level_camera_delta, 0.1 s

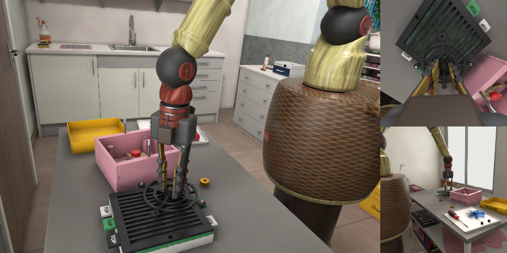R -20 372 542, 0 100 0, -93 0 36, 27. Camera 434, 3 37 93, 100 -7 0

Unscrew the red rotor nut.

R501491500500502500500
